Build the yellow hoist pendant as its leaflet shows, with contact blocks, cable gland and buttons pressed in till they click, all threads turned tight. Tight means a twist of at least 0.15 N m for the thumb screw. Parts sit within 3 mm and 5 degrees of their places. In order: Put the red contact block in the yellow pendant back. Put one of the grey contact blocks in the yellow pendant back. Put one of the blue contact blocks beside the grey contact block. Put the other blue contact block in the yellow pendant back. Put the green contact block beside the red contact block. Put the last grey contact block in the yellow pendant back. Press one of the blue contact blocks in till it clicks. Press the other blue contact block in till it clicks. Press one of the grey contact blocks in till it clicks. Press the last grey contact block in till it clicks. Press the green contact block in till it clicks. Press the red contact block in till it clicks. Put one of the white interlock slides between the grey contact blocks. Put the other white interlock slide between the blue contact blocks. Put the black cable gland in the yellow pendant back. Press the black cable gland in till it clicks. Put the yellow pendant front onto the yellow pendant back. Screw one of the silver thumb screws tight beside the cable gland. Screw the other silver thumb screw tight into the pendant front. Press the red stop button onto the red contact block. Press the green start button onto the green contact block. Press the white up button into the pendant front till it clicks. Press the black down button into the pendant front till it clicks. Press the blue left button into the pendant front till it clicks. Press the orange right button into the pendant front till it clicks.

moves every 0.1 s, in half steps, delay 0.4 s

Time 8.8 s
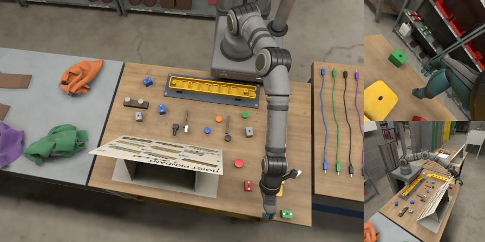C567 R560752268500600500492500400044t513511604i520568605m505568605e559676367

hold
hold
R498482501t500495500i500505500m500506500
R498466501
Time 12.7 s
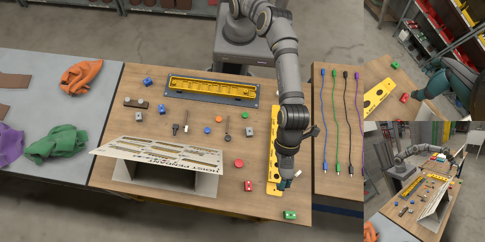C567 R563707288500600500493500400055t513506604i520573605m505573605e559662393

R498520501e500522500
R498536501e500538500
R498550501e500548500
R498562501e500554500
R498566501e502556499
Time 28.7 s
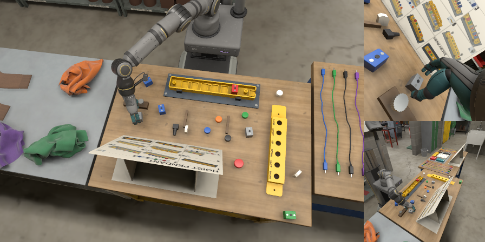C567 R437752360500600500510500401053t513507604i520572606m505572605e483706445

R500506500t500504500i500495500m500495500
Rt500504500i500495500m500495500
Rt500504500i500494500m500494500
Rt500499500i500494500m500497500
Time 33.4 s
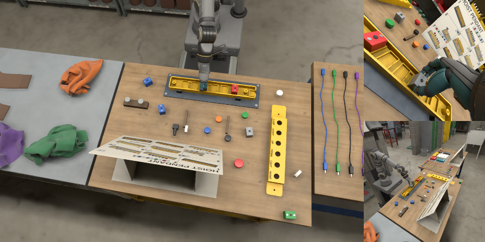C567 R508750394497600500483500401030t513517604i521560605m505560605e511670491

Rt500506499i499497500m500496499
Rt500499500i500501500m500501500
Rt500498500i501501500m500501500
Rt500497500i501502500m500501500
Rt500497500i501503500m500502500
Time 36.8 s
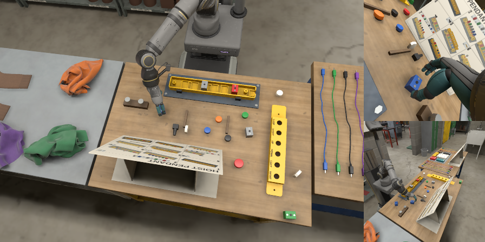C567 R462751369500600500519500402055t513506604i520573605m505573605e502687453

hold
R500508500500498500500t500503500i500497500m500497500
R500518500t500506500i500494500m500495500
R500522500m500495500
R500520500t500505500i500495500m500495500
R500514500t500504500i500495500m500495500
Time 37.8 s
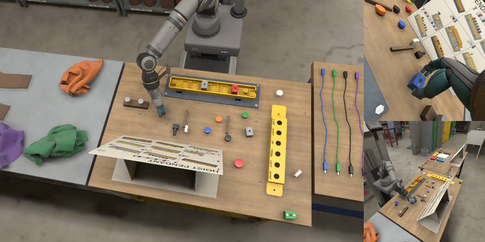C567 R462754369500600500520500402044t513511604i520568605m505568605e502687452

Rt500499500i499500500m500495500
Rt500508499i499497499m500497499
Rt501518496i499493498m500493497
Rt502526493i499489497m500491496
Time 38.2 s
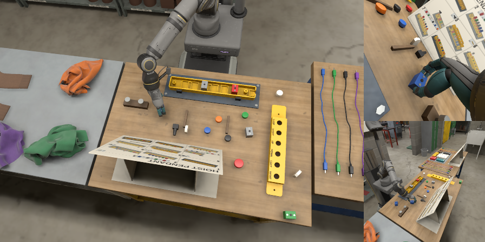C567 R462755369500600500520500402035t513515604i520562605m505562605e502688452

Rm500490496
Rt502524493i499488497m500488496
hold
hold
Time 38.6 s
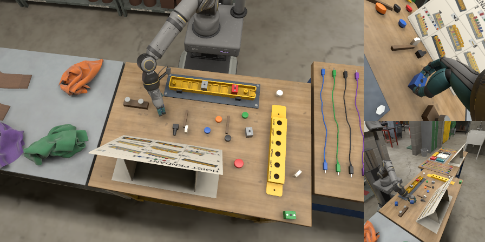C567 R462755369500600500520500402032t513516604i520560605m505560605e502688452

hold
R503464503500502500500
R512428511500504500500
R538398529500512500500
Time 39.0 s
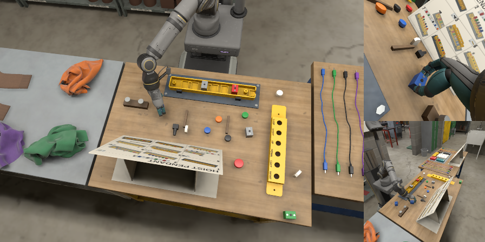C567 R462756369500600500520500402030t513517604i520560605m506560605e502688452

R566394551500520500500
R595418573499528498500
R616448589499534498500
R625484598501538497500
R627508598501538497500
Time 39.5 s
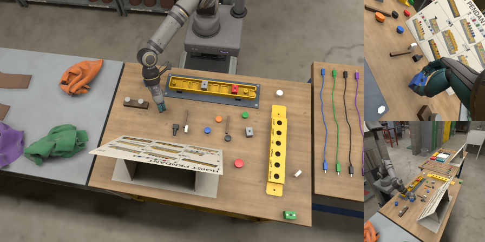C567 R464746370500600500518500402030t513517604i520560605m506560605e504684456

R606538580501532497500
R579558557499522498500
R547566532
R522558514
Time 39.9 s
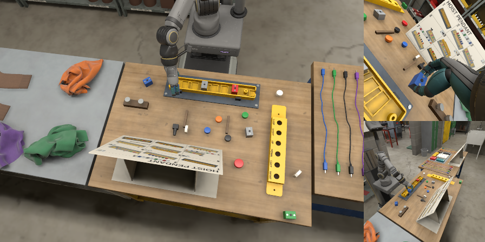C567 R482736384500600500499500400030t513517604i520560605m506560605e512672479

R508538504502502499500
hold
R500506500
hold
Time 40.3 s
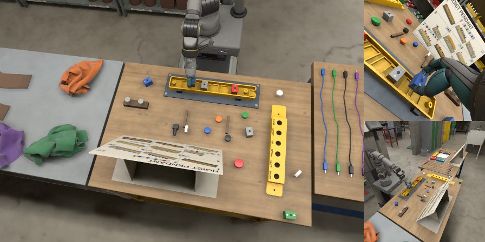C567 R497744395501600499484499401030t513517604i520560605m506560605e509670494

hold
hold
hold
hold
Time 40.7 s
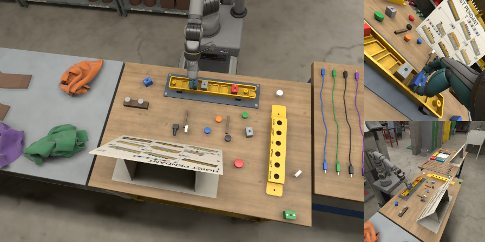C567 R498749396501600500483500402030t513517604i520560605m506560605e510670493

R500502500
R499504498500502500500
R497506499
R497508499
R498510501
R500514500
hold
Rt503524493m499488496
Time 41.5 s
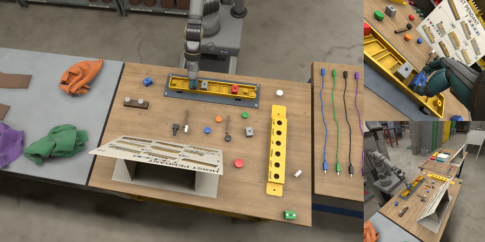C567 R498749396501600500482500402030t513517604i520560605m506560605e510670492

hold
hold
Rt501512497i499494499m499494498
Rt499500500i500499500m501500500
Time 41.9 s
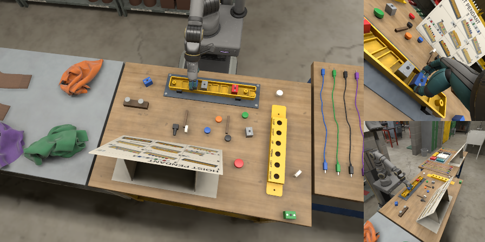C567 R498751396501600500482500402030t513517604i520560605m506560605e510670492

Rt500499500i500501500m500501500
Rt500498500i500501500m501501500
Rt500497500i500502500m500502500
Rt500496500i500503500m500502500
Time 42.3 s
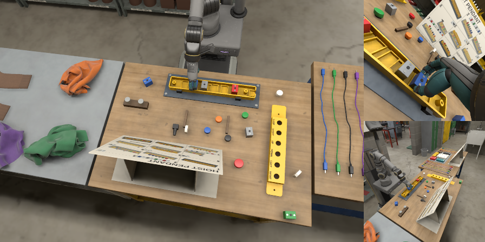C567 R498751396501600500482500402031t513517604i520560605m506561605e510670491

Rt500489500i500510500m500509500
Rt500484500i500515500m499513500
Rt500484500i500517500m499514500
Rt500493500m499513500
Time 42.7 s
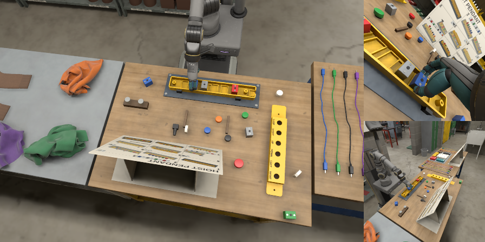C567 R498751396501600500482500402033t513517604i520562605m506563605e510670492

Rt500501500i500499500m500504500
Ri500495500m500497500
hold
Rm500496500
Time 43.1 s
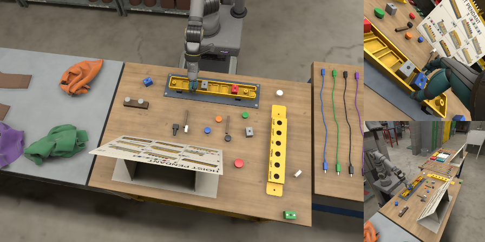C567 R498751396501600500482500402061t513502604i520577605m505575605e510670492

R496484499501502502500
R489458500501504502500
R460440506500518500500
R414442513500538500500
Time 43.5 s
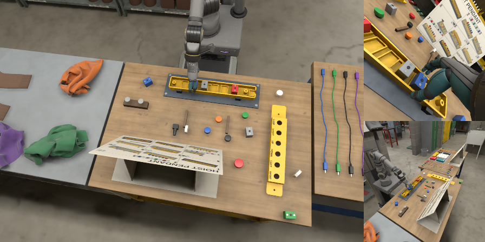C567 R498751396501600500482500402057t513504604i520574605m505575605e510670491

R371458519500558500500
R347476522500568500500
R339492524500572500500
R337502525501572502500
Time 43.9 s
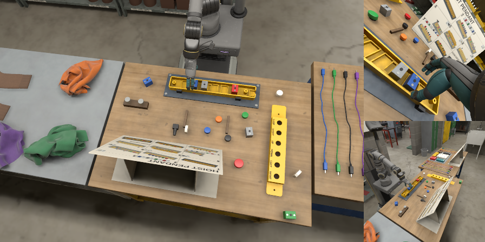C567 R494745396501600500476500403056t513505604i520574605m505574605e510670494

R343516525501570502500
R357532520501566502500
R387548516501552502500
R429558510501532502500
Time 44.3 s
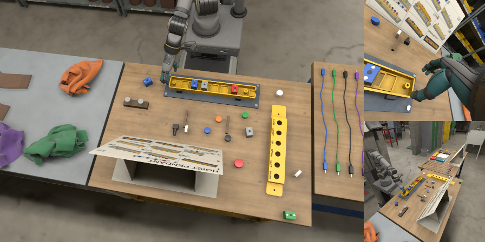C567 R470741400501600500442501419056t513505604i520574605m505574605e510670493

R464550506
R486532503
hold
hold
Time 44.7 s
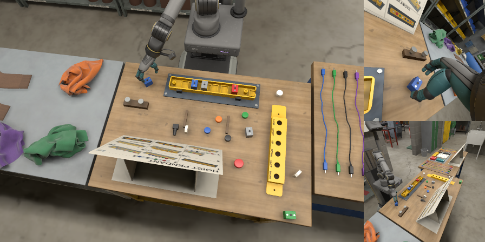C567 R447746404501600500417501444056t513505604i520574605m505574605e509671482

hold
hold
R502510499500502500500t500507500i500494500m500495500
R502518499
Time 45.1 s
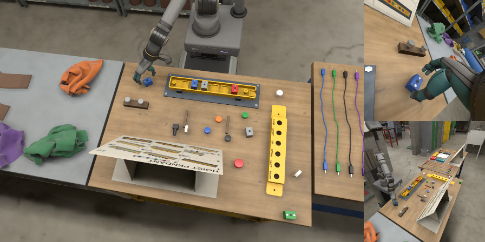C567 R444751404500600500415500447056t513505604i520574605m505574605e509672477

R501524497i500494500m500495500
R499520498500502500500t500505500i500495500m500495500
R499514498t500504500i500495500m500495500
Rt500504500i500495500m500495500
Rt500504500i500495500m500495500
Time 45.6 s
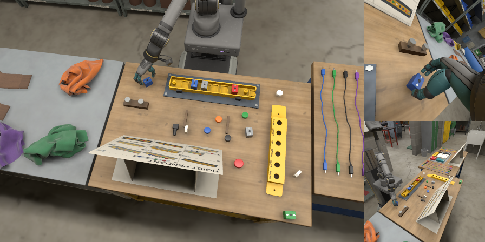C567 R445753404500600500415500448047t513510604i520569605m505570605e509673477

Rt500504500i500496500m500495500
Ri500496500m500495500
Rt500499500i500501500m501500500
Rt500509499i499497500m500497499
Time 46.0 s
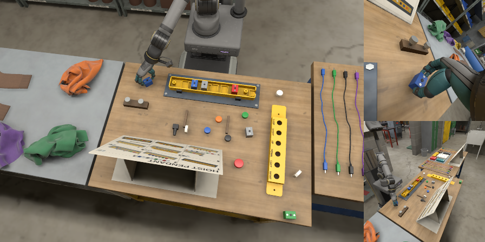C567 R445755404500600500414500448037t513514604i520563605m505564605e509673475

Rt501519496i499492498m500493497
Rt502525493i499488497m499489496
Rt502523494
Rt502524493i499487497m500488496
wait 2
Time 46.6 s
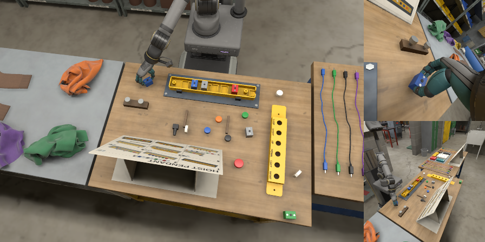C567 R445755404500600500414500448032t513517604i520561605m505561605e509673475

R504464501500498500500
R514430497500492500500
R544400493500474500500
R578396488500454500500
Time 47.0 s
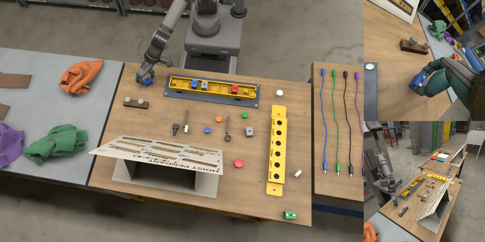C567 R445755404500600500414500448030t513517604i520560605m506561605e509673475

R615418483500434500500
R637448480500422500500
R651480477499414498500e490498563
R651506477499414498500
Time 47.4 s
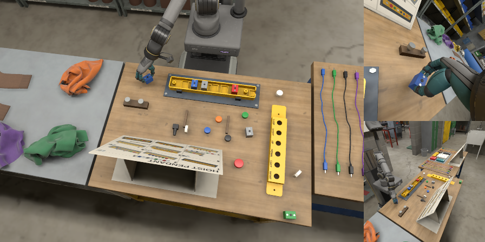C567 R447747404500600500417500444030t513517604i520560605m506561605e509672481

R627538481499426498500
R595562486499446498500
R554568492499468498500
R524560496
